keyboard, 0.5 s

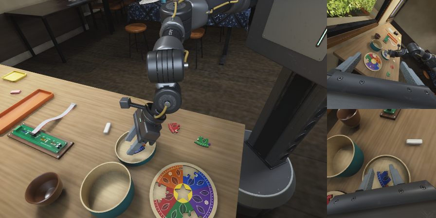R -126 442 314, -60 79 -15, -25 0 97, 43. L 214 204 65, -89 36 28, 12 -40 91, 110. Camera 1256, -3 68 73, 100 5 0

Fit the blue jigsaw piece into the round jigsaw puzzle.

R> d2 f11 s1
